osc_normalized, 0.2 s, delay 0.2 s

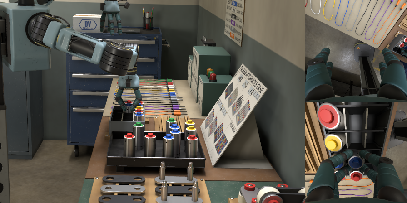R 399 -186 81, 0 0 -100, -90 43 0, 13, tips 19 -15 130, 19 15 130, -19 16 131, -19 -16 131. L 464 173 337, 0 0 -100, 0 -100 0, 112, tips 19 66 131, 19 -66 131, -19 -66 131, -19 66 131. Base. Camera -364 -1911 603, 43 86 -26, 90 -44 3

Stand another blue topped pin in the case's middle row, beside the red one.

[0.008, -0.033, 0.260, 0.000, 0.000, 0.000, 0.36, 0.001, -0.009, -0.001, 0.000, -0.009, -0.003, 0.000, -0.007, -0.002, 0.000, 0.007, -0.002, 0.000, 0.000, 0.000, 0.000, 0.000, 0.000, -1.00, 0.000, 0.000, 0.000, 0.000, 0.000, 0.000, 0.000, 0.000, 0.000, 0.000, 0.000, 0.000, 0.000, 0.000, 0.000]
